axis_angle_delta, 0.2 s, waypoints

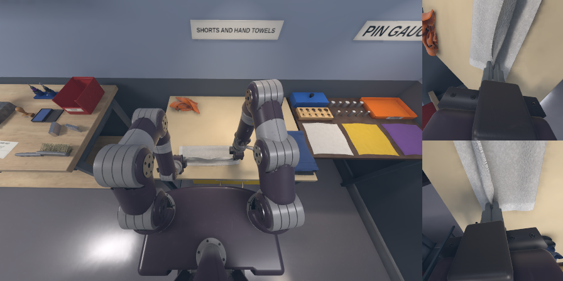R 371 -146 833, 0 0 -100, 100 0 0, 5. L 363 169 832, 65 -8 -76, -76 -3 -65, 5. Base. Head 0 58. Camera 12 0 1606, 53 0 -85, 0 -100 0

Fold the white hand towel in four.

right position: -1.6 -0.2 -0.6; rotation: 0.10 -0.99 0.03 0.4; gripper: 0.0
left position: -1.6 0.0 -0.4; rotation: 0.77 0.24 0.59 0.4; gripper: 0.0
base: 0.0 0.0 0.0
head: 0.6 0.0
